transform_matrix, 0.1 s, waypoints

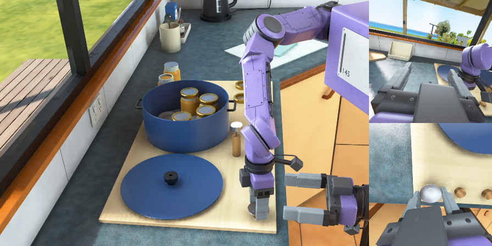R 484 126 44, 0 0 -100, -20 -98 0, 54. L 496 289 211, 87 -50 0, -50 -87 0, 94. Base. Camera 876 905 817, -23 -83 -51, -95 30 -6
right matrix: 0.980 -0.198 0.000 0.484 -0.198 -0.980 0.001 0.126 0.000 -0.001 -1.000 0.044; gripper: 0.054
left matrix: -0.001 -0.495 0.869 0.496 0.000 -0.869 -0.495 0.289 1.000 0.000 0.001 0.211; gripper: 0.094
base: 0.000 0.000 0.000

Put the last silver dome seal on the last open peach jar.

right matrix: 0.996 0.093 0.003 0.487 0.093 -0.996 -0.006 0.077 0.002 0.006 -1.000 0.124; gripper: 0.043
left matrix: 0.001 -0.491 0.871 0.496 -0.004 -0.871 -0.491 0.289 1.000 -0.003 -0.003 0.211
